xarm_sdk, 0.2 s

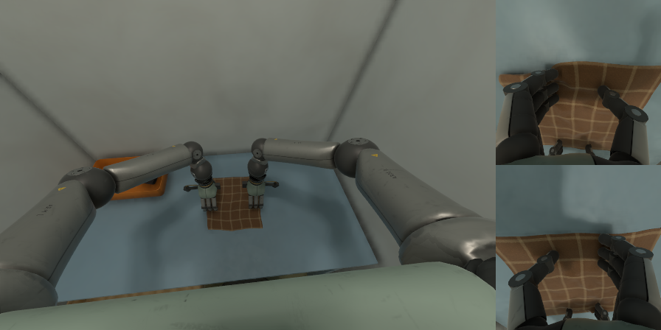R 514 -76 821, -4 3 -100, -100 4 4, 62, tips 0 -40 145, 23 39 147, 0 39 147, -23 39 147. L 523 122 822, -3 -1 -100, 100 -6 -3, 61, tips 0 40 145, 23 -39 147, 0 -39 146, -23 -39 147. Base. Head -6 53. Camera 131 -7 1589, 60 -6 -80, -10 -100 0
right.set_servo_cartesian([514.0, -76.3, 821.5, 177.7, 1.6, -92.5])
right.set_gripper_position(416)
right.move_thumb(0.0, -40.4, 144.9)
right.move_index(23.0, 39.1, 146.9)
right.move_middle(0.0, 39.0, 146.7)
right.move_ring(-23.0, 39.0, 146.8)
left.set_servo_cartesian([522.8, 121.6, 821.9, -178.4, 0.5, 86.5])
left.set_gripper_position(414)
left.move_thumb(0.0, 40.2, 144.9)
left.move_index(23.0, -39.1, 146.8)
left.move_middle(0.0, -38.9, 146.3)
left.move_ring(-23.0, -39.1, 146.7)
base.move(0.0, 0.0, 0.0)
head.move(-5.7, 52.6)

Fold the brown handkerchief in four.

right.set_servo_cartesian([513.1, -75.9, 817.6, 177.7, 1.6, -92.4])
right.set_gripper_position(421)
right.move_thumb(0.0, -40.9, 144.9)
right.move_index(23.0, 39.4, 147.0)
right.move_middle(0.0, 39.4, 146.7)
right.move_ring(-23.0, 39.5, 146.9)
left.set_servo_cartesian([521.9, 122.0, 817.9, -178.4, 0.0, 87.0])
left.set_gripper_position(418)
left.move_thumb(0.0, 40.6, 144.9)
left.move_index(23.0, -38.7, 147.0)
left.move_middle(0.0, -39.3, 146.3)
left.move_ring(-23.0, -39.2, 147.0)
